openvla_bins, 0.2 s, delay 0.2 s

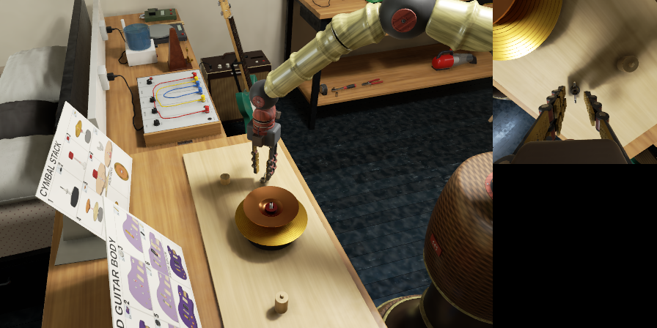R 54 18 1285, 2 76 66, -89 -29 36, 36. Base. Camera 921, -2 -75 -66

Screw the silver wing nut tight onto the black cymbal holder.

128 133 133 128 128 128 69 128 128 128
